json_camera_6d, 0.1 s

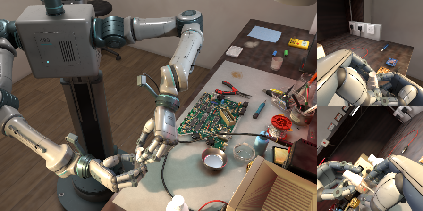R -49 157 716, 93 -27 23, 35 61 -71, 23, tips 15 28 122, 23 67 122, 7 66 123, -8 29 65, -17 31 56. L -44 126 694, -58 77 27, -35 -53 77, 25, tips 15 -27 121, 24 -67 123, 7 -67 123, -9 -31 79, -18 -32 70. Camera 694, 0 -76 -65
{"right": {"position": [-0.049, 0.157, 0.716], "rotation": [-0.048, -0.746, -0.664, 0.353, 0.609, -0.710], "gripper": 0.023, "thumb": [0.015, 0.028, 0.122], "index": [0.023, 0.067, 0.122], "middle": [0.007, 0.066, 0.123], "ring": [-0.008, 0.029, 0.065], "little": [-0.017, 0.031, 0.056]}, "left": {"position": [-0.044, 0.126, 0.694], "rotation": [-0.737, -0.355, -0.575, -0.349, -0.528, 0.774], "gripper": 0.025, "thumb": [0.015, -0.027, 0.121], "index": [0.024, -0.067, 0.123], "middle": [0.007, -0.067, 0.123], "ring": [-0.009, -0.031, 0.079], "little": [-0.018, -0.032, 0.070]}}

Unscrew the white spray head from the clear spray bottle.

{"right": {"position": [-0.049, 0.157, 0.716], "rotation": [-0.048, -0.746, -0.664, 0.353, 0.609, -0.710], "gripper": 0.008, "thumb": [0.019, 0.064, 0.104], "index": [0.021, 0.049, 0.116], "middle": [0.006, 0.049, 0.115], "ring": [-0.008, 0.029, 0.063], "little": [-0.017, 0.031, 0.058]}, "left": {"position": [-0.044, 0.125, 0.694], "rotation": [-0.737, -0.356, -0.575, -0.349, -0.528, 0.774], "gripper": 0.019, "thumb": [0.015, -0.030, 0.121], "index": [0.024, -0.062, 0.123], "middle": [0.007, -0.063, 0.123], "ring": [-0.009, -0.031, 0.077], "little": [-0.017, -0.033, 0.070]}}
